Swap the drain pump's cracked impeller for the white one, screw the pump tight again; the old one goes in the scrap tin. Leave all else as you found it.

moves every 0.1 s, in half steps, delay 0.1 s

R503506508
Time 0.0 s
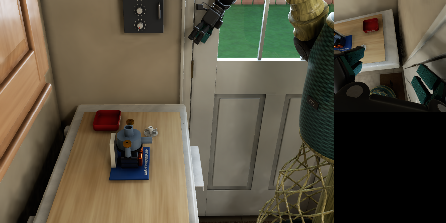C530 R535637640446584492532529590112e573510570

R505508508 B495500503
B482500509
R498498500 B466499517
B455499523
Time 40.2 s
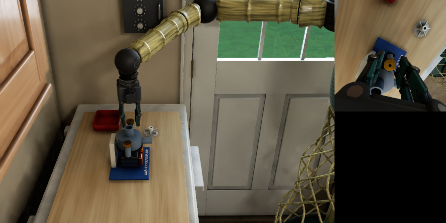C530 R469678543500600500599500511037e538607647

R500504500498602500500
R500504502500602498500e482492456
R498504502500602498500e482500454
R498506500500602498500
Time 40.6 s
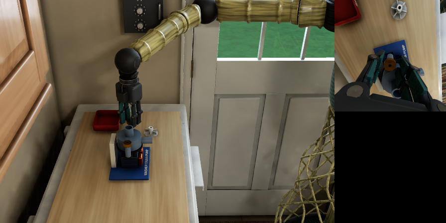C530 R469678543500600500579500439037e538608647

R498506500500600500500e482490456
R498504500500600500500e484496458
R500504502498602500500
R498504502498602500500e484496460
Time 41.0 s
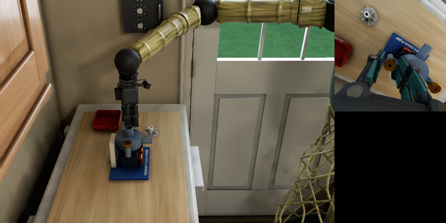C530 R469678543500600500516500401037e538609647

R498504502500602500500
R498504500500602498500e484496458
R498502500498602498500
R500504500498602500500e484498460
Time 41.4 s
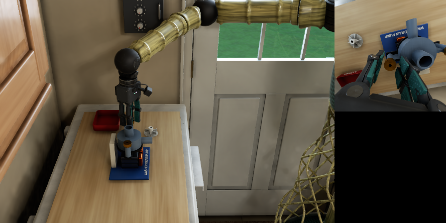C530 R469678543500600500444500417037e539610647

R498502502500598500481
R500504502500558498500
R498504500500504498500e484494458
R500506500500452500500e482496456
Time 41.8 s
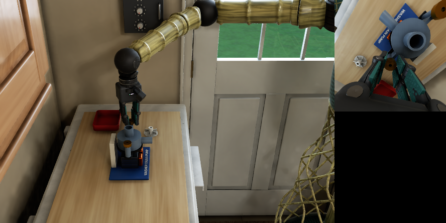C530 R469678543500600500409500458024e539610647

R500506500500416500500
R500506500500400500500e480484456
R500504500500396500500
R500504500500398500500e482486458
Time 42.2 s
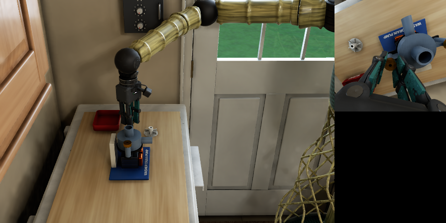C530 R469678543500600500450500414023e539610647

R500504500500398500500e480490454
R500504500500398500500
R500504500500396500500e480482456
R500504500500396500500e482486458
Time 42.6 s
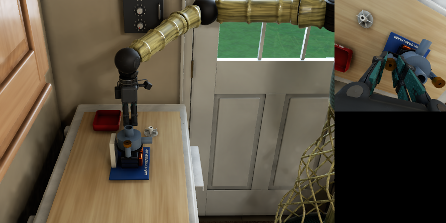C530 R469678543500600500523500403023e539609647

R500504500500398500500e480488454
R500504500502398500500e482486456
R500504500502398500500
R500504500500396500500e482484458
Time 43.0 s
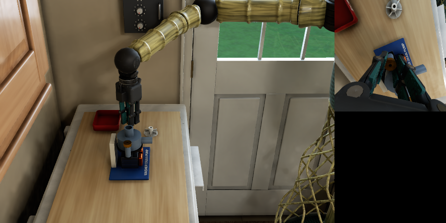C530 R469678543500600500584500445023e539608647

R500504500500396500500e484490460
R500504500500398500500
R500504500500398500500e482482458
R500504500500398500500e480488454
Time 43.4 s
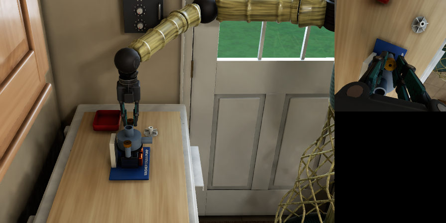C530 R469678543500600500598500518023e538607647

R500504500500398500500
R500506500500398500500e480486454
R500506500500398500500e482492456
R500506500500398500500
